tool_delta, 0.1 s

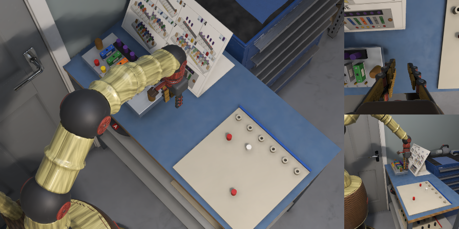R -37 1546 725, -1 100 1, 68 1 -73, 30. Camera 1658, -3 92 40, 100 3 0

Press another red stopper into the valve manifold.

R517550508499500500500
